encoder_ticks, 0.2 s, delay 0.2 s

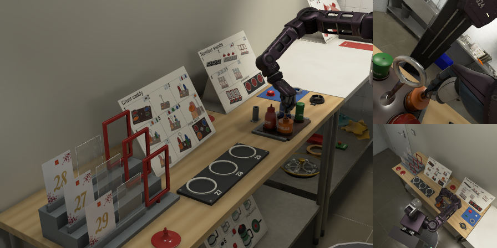R joints 91 27 -119 86 131 -74 -116, 408 -78 123, 0 0 -100, -94 35 0, 4, tips 13 30 105, 20 44 105, 5 49 106, -8 35 50, -18 34 45. Torso joints 773. Base. Camera 296 1788 926, 25 -87 -43, -96 -26 -2
3079,2356,697,3028,3535,1206,726,4,13,30,105,20,44,105,5,49,106,-8,35,50,-18,34,45,773,0,0,2048

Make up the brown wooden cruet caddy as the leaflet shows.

3044,2346,697,3002,3516,1219,712,0,12,37,103,19,43,104,5,43,103,-8,36,49,-18,34,45,773,0,0,2048
